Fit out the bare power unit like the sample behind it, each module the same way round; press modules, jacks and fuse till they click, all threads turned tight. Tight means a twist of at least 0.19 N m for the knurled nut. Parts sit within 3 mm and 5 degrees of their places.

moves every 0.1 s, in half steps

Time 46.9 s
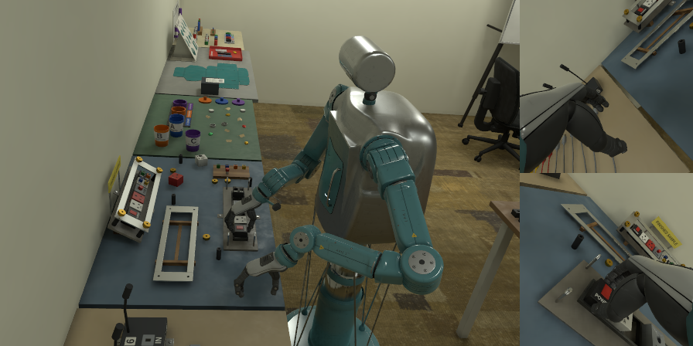C529 R504748582500600500400500491038t515520624i519573625m504573625e564712648 L518727485500600500600500506073t515497624i521409626m504409625e606671452

hold
R498502500500500500500
hold
R498504500
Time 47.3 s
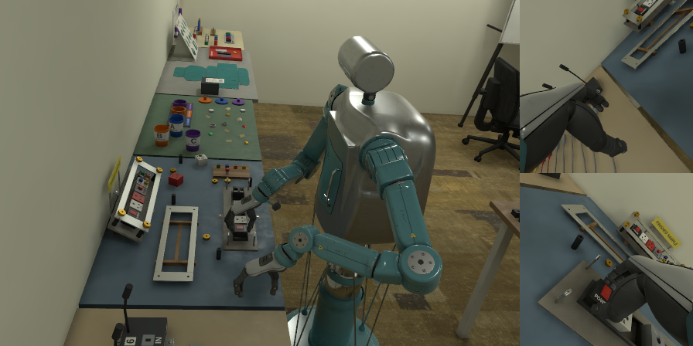C529 R504747582500600500400500491038t515519624i519572625m503572625e564713648 L517727485500600500600500506073t515497624i521409626m504409625e606672452

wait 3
Rt504539486i501474492m501486496
R498502500t501516497i500490498m500495499
Rt500499500i499500500m500501500
Ri499501500
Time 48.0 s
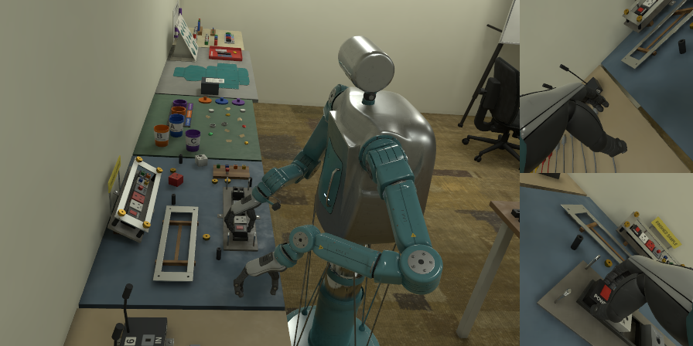C529 R504747582500600500400500491042t515517624i519573625m503573625e564712648 L517727485500600500600500506073t515497624i521409626m504409625e606671452

R500502500t500499500i500502500m500502500
Rt500499500i500502500m500502500
R500494500t500496500i500505500m500505500
R500484500t500491500i501511500m500510500
R500474500t500493500i501508500m501508500
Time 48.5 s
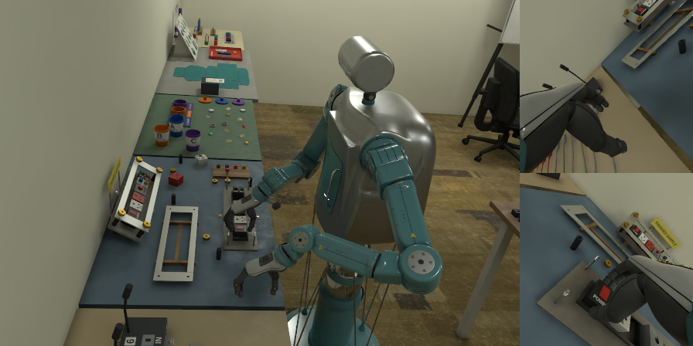C529 R504746582500600500400500491052t515512624i520579625m503579625e564712647 L517727485500600500600500506073t515497624i521409626m504409625e606671452

R500468500t500497500i501504500
R502458500i501500500
R502448500t500501500
R500452500t500501500
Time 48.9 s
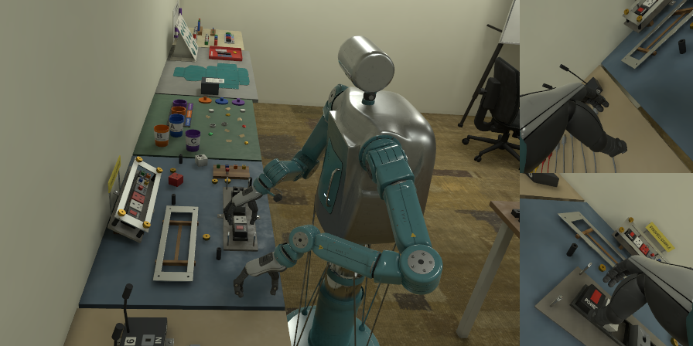C529 R504738582500600500400500491059t515509624i521583625m504584625e562712646 L517727485500600500600500506073t515497624i521409626m504409625e606671452

R500464500
R500482502
hold
R500500500
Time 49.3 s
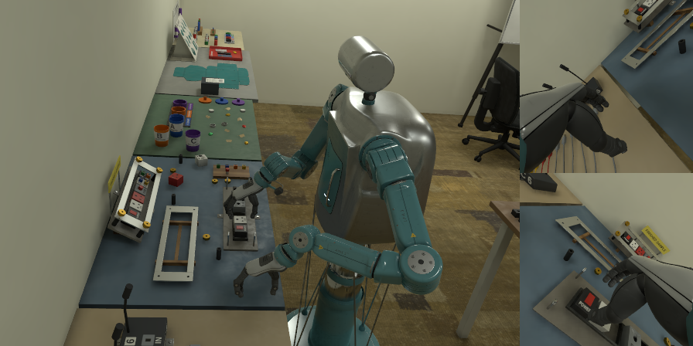C529 R504733582500600500400500491059t515510624i521583625m504584625e561711645 L517727485500600500600500506073t515497624i521409626m504409625e606671452

hold
hold
R493498487500488500500t500506500i500494500m500495500
R486498475500474500500t500512500i500489500m500489500e474488504
R477498460500456500500t500512500i500488500m500488500
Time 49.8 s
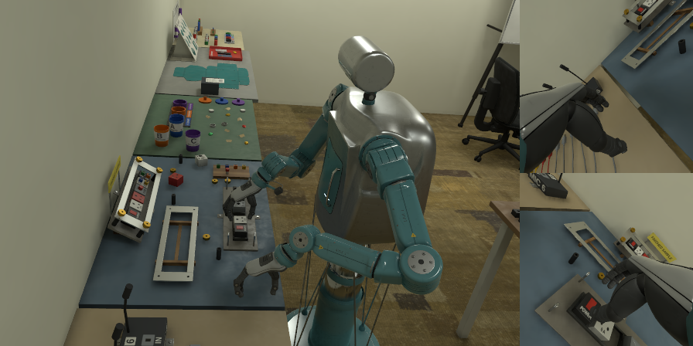C529 R503732579500600500402500479044t515517624i521576625m504577625e558710645 L517727485500600500600500506073t515497624i521409626m504409625e606671452

R472498448500442500500t500511500i500493500m500489500
R469498439500434500500t500510498i500493498m500497499
R465500435498430500500t500499500i500498500m500499500
R465502435498428500500t500501500i500498500m500499500
